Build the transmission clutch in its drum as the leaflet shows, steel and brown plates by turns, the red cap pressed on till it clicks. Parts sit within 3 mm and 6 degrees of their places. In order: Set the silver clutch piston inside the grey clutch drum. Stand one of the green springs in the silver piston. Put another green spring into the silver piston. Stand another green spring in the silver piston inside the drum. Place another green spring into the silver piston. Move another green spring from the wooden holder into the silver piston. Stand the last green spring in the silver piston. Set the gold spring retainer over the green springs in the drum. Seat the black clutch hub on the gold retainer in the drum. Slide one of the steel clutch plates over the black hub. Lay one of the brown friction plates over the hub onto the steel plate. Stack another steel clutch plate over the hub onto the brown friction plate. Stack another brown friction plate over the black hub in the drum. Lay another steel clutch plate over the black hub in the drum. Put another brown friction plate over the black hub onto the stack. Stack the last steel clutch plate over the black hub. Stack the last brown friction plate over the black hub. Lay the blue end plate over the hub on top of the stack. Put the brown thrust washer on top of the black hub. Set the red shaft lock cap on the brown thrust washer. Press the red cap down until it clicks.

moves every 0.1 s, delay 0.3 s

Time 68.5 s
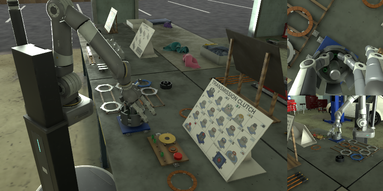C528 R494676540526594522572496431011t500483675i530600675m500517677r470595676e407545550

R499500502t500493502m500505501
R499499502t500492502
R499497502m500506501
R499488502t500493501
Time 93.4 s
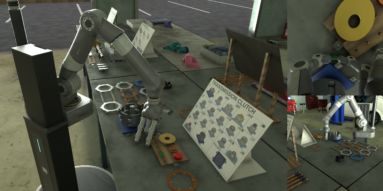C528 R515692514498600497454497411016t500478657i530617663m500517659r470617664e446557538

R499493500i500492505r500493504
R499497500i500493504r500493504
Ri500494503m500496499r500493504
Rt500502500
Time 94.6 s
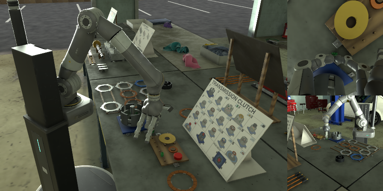C528 R515688514498600497454497411000t500486658i530624657m500509660r470624658e444556539

Rt500501499i500495504m500496498r500495504
Ri500493506r500493506
Rt500502499i500493506m500496498r500493506
Rt500500501m500498500r500496503
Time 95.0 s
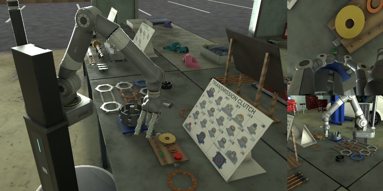C528 R515684514499600497457496410000t500488658i530624657m500508660r470624657e441554540

Rt500489510i500499500m500512511r500499500
Rt500463521i500504497m500541522r500504497
Rt500432518i500507494m500560519r500507494
Rt500434508i500507495m500565506r500507495
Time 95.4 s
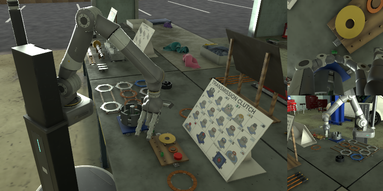C528 R515684514498600497457496410000t500487659i530617663m500508661r470616663e441555540

Rt500457498m500545496
hold
Rt500492497
Rt500494498
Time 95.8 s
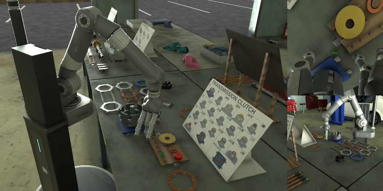C528 R515684514498600497457496410132t500421680i530623658m500576683r470624657e441555540

Rt500502498m500494499
Rt500510499m500489500
Rt500510499m500489499
Rt500510499m500489499
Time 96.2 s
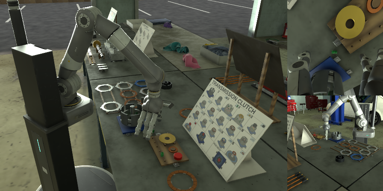C528 R515684514498600497457496410153t500409677i530624657m500590678r470625657e441555540

Rt500508500m500489500
Rt500507500m500488500
Rt500506500m500487500
Rt500507500m500488500
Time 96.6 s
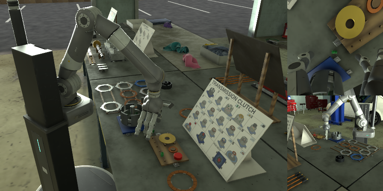C528 R515684514499600497457496410125t500424676i530624657m500572678r470625657e441555540

Rt500507499m500488500
Rt500508499m500488500
Rt500509500m500488500
Rt500509500m500488500
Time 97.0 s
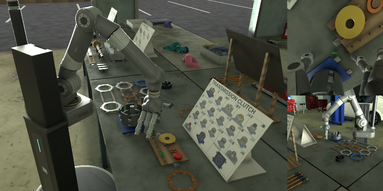C528 R515684514499600497457496410105t500430676i530624657m500558678r470625657e441555540

Rt500510500m500488500
Rt500510500m500488500
Rt500510500m500488500
Rt500511500m500488500
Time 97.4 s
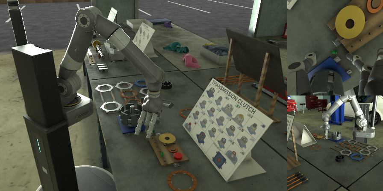C528 R515684514499600497457496410081t500440676i530624657m500544678r470625657e441555540

Rt500512500m500490500
Rt500512500m500495500
Rt500512500m500496500
Rt500512500m500498500
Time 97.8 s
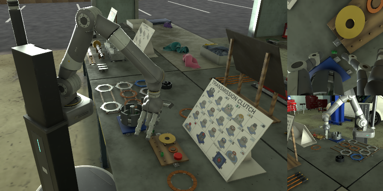C528 R515684514499600497457496410054t500452676i530624657m500529678r470625657e441555540

Rt500512500
Rt500501499m500497499
Rt500503499i500497503m500492498r500498502
Rt500505500i500501500m500501500r500499500
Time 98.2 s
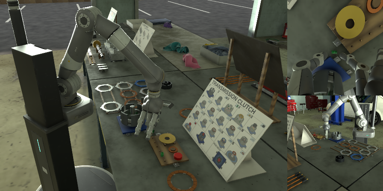C528 R515684514499600497457496410036t500465676i530624657m500524678r470625657e441555540

Rt500505499i500499501m500497499r500499501
Rt500500501i500501499m500504501r500501499
R500501500500499500500t500501500m500500501
R501503501500497500500t500504499i500499500m500494498r500500499
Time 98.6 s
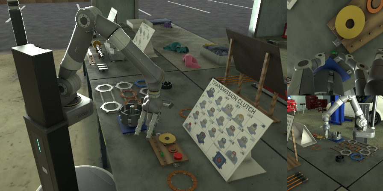C528 R515684514499600497457496410027t500471675i530624658m500521677r470622659e441555540

R501505502500497500500t500501500i500502498m500501500r500502498
R501507501t500501501i500504496m500504501r500504496
R500507500i500505496r500505496
R500507500i500505496r500505496
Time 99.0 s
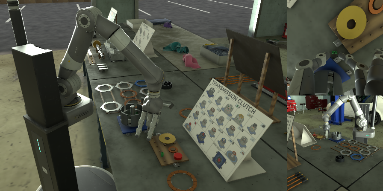C528 R515685514499600497459496409022t500473675i530621661m500519677r470620661e442555540

R500506500t500501500i500503497
Rr500501499
Rr500501499
Ri500503497
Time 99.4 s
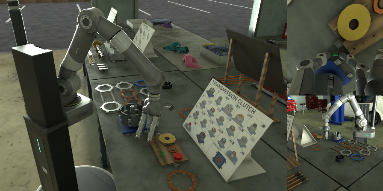C528 R516688514499600497460497409027t500473676i530624657m500524678r470624658e444556539

Rr500502498
Rt500505500i500502498m500495500
R499501500r500502498
R499500500t500505500m500495500r500502498
Rt500505500i500503497m500495500
Rt500502499m500497499r500502498
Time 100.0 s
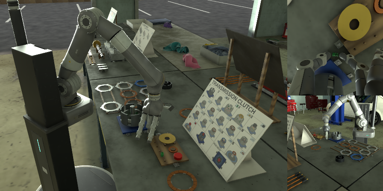C528 R516688514499600497460497409026t500474676i530622659m500523678r470623659e444556539

Rt500504498i500501499m500493497r500499500
Rt500507497i500497503m500489495r500496504
Ri500493505m500489496r500493506
Ri500492506r500493505
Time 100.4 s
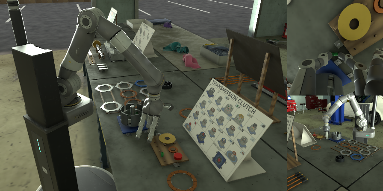C528 R515688514499600497460497409017t500479676i530621661m500518678r470622660e444556539

R500499500i500492506r500493505
R500498500i500492505r500493505
R500497500t500505499i500495503m500494498r500493504
R500496500t500502500i500499500m500498500r500498501
R500495500t500501500i500499500m500498500r500501499
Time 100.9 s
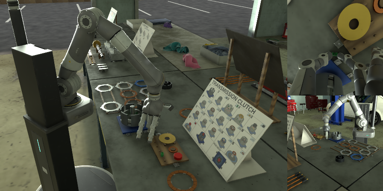C528 R515687514499600497460496409013t500480675i530612667m500516677r470612667e443556539

R500492500t500502500m500497500r500499500
R500490500t500503499i500496502m500495498
R500492500t500498502i500518487m500506503r500515489
R500496500t500497502i500518487m500507503r500516489
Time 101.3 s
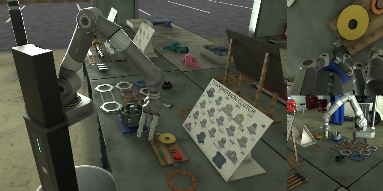C528 R515685514499600497460496409005t500483674i530607670m500511676r470607670e442555540

Ri500515489r500515489
Ri500506495r500507494
hold
hold
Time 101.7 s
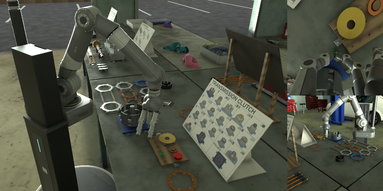C528 R515682514499600497460496409007t500483675i530618662m500514678r470618663e441554540

Rt500493500i500502498m500508500r500502498
Rt500492500m500509500
Rt500493500m500507500
hold
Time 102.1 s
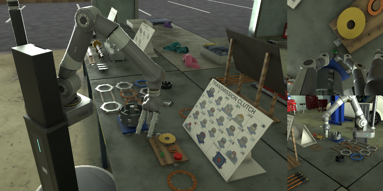C528 R515682514499600497460496409010t500482676i530622659m500515678r470623659e441554540

hold
hold
R500502500
R500507501
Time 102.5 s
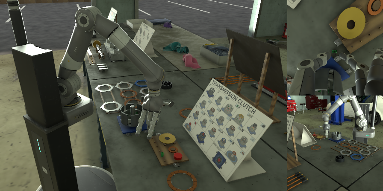C528 R515682514499600497460496409027t500474676i530622659m500524678r470623659e441554540

R500510501499500500500
R501509501
R500507500
R500506500
R500505500
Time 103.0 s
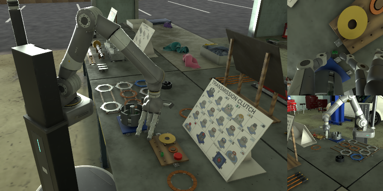C528 R515685514499600496460496409027t500474676i530622659m500524678r470623659e442555540

hold
hold
Rt500503500i500502498m500496500r500502498
Rm500496499
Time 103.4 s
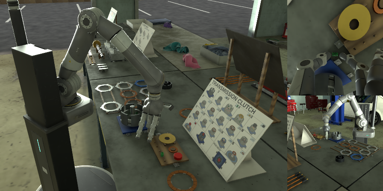C528 R516688514499600496460496409027t500474676i530622659m500524678r470623659e444556540

Rt500507498i500499500m500490497r500499501
Rt500511496i500496503m500484494r500496504
Rt500511496i500493505m500484494r500492506
R501500502t500507498i500494505m500492497r500491507
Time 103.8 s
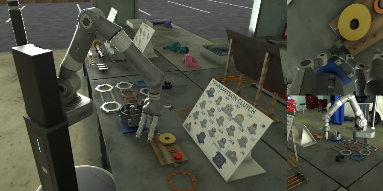C528 R516688515499600496460496409021t500476676i530621660m500521678r470622659e444556540

R501501505t500503499i500497502m500496499r500492506
R502502506t500501500i500501499m500499500r500494504
R502503506500499501500i500503498r500498501
R503503508i500499500
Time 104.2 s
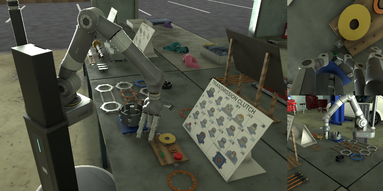C528 R516687515499600496460496409010t500481674i530610669m500514675r470613666e444556540

R504502510500499500500i500499500r500498501
R504502511r500497502
R504503511501498500500i500496502r500496502
R504503511i500494503
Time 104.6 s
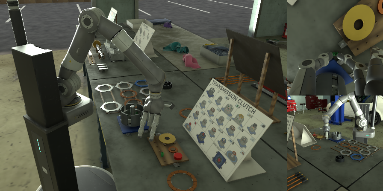C528 R517687518498600495460495408011t500481674i530610669m500516675r470610669e444556541

R504502511i500494503r500498501
R504503510500499500500i500497502r500498501
R503503508
hold
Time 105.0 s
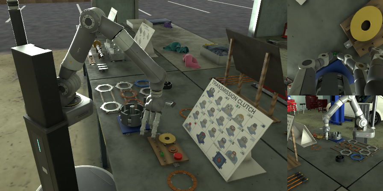C528 R519687522498600496462495408011t500481674i530605671m500516675r470605671e445556542

hold
hold
R501502503
R502502506501499500500
